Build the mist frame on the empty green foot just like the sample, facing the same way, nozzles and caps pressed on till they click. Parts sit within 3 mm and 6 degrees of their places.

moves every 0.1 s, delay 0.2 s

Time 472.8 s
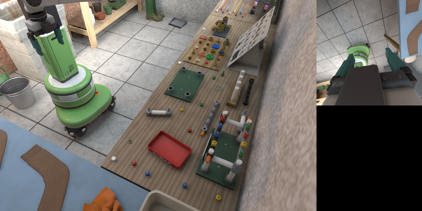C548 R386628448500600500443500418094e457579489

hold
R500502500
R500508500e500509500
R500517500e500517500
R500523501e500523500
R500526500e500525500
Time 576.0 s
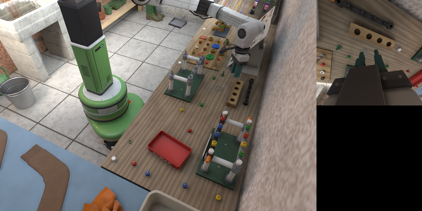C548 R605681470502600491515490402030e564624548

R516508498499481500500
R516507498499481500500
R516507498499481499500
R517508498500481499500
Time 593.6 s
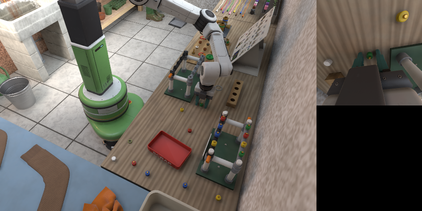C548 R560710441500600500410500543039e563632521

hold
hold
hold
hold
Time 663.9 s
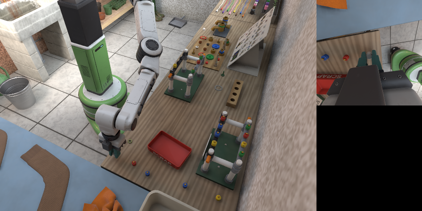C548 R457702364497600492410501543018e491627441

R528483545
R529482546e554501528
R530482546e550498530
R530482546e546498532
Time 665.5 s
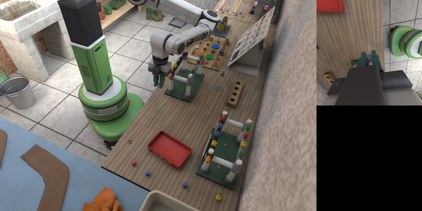C548 R504672440497600493410500543018e562624500

R527483543
R525485538
R518489528
R511493517
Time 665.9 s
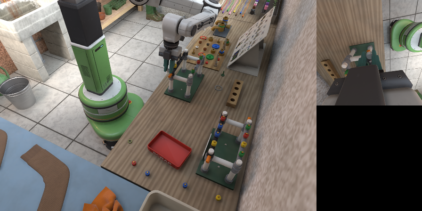C548 R515664459497600493410500543018e567620524

R505496508
R502498503
hold
hold
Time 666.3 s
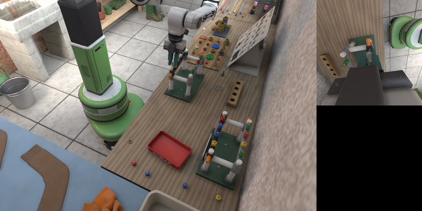C548 R520662465497600493410500543018e567618536

R500500500
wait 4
R499502500
R499506500
R499510499
R499511499
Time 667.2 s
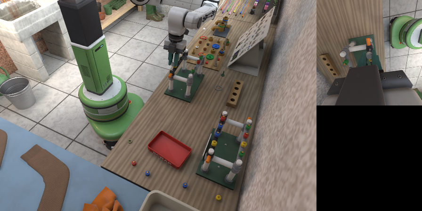C548 R520662465497600493410500543018e567618537

R499511500
R499510500
R500508500
R500508500
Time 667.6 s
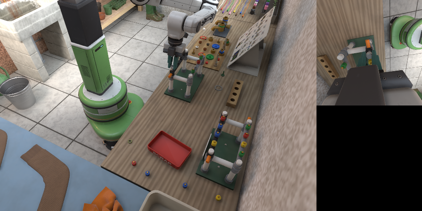C548 R519667465497600493410500543018e566621537

R500509500
R499509499
R499510500
R500513500e499503502
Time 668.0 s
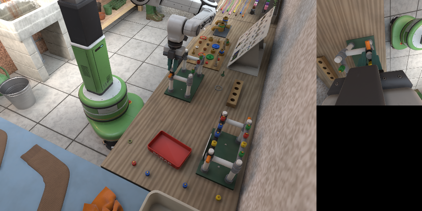C548 R519670465497600493410500543018e566623538

R500513500
R500511500
R500505500
R500500500
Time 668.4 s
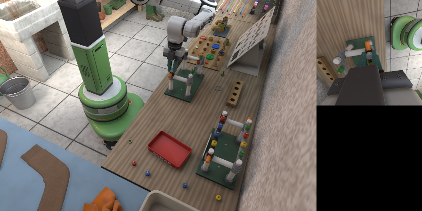C548 R519671465497600493410500543018e566623538

R500497500
R500495500
R500495500
hold
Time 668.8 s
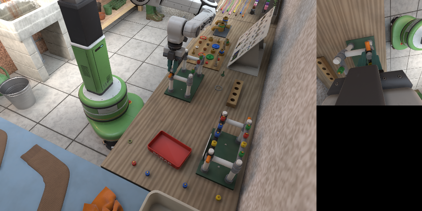C548 R519671465497600493410500543018e566623538

hold
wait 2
R500502500
R500505500
R499504500
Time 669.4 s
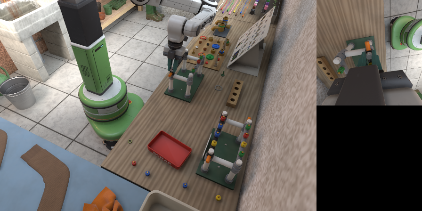C548 R519670465496600493410500543018e566622538

hold
R500501500
hold
R500501500500500500521
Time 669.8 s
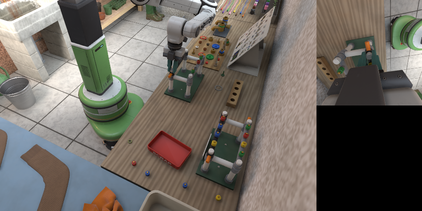C548 R519672465497600493410500543018e566623538

hold
hold
hold
hold
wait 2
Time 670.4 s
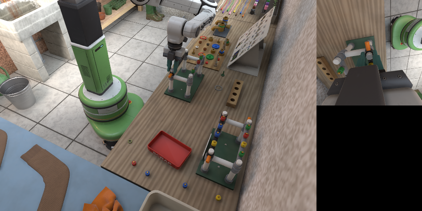C548 R519672465497600493410500543027e566623538

hold
R500498500
R500493500
R500485501
R500473503
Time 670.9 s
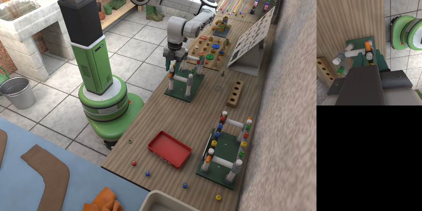C548 R519671465497600493410500543039e566623538

R503462507
R508462519500498500500
R514470533501495500500e500470543
R518486544501494500500e491473561
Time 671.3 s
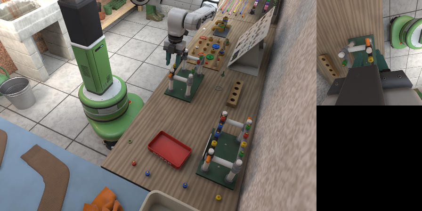C548 R520661466497600493410500543039e567617538

R520500549501494500500e480489571
R521509551501494500500e470504574
R521512551501494500500e462508572
R520513551501494500500e456506568
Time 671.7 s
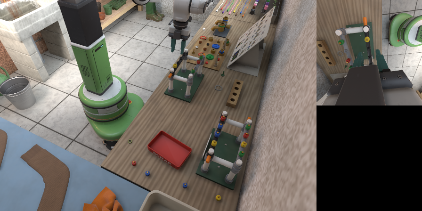C548 R527654483497600494407500536039e563608561

R520512551501493500500
R521512551501493500500
R521512550501494500500
R521512550501494500500
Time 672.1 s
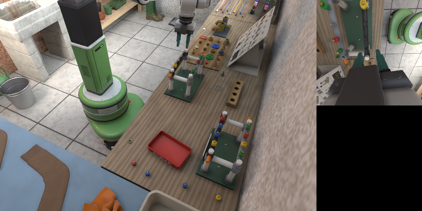C548 R536659505498600494404499527039e544612590

R521512551501493500500
R521512551501493499500e450499526
R521512550501494499500e455496521
R521512550501494500500
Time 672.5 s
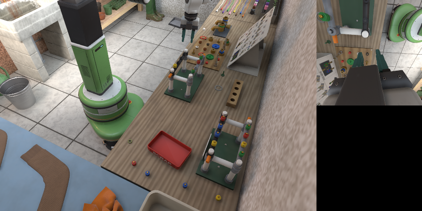C548 R544665527498600495402499518039e520614608

R521512550501494500500
R521512550501494500500
R521512551501493499500
R521512551501493499500e479500505
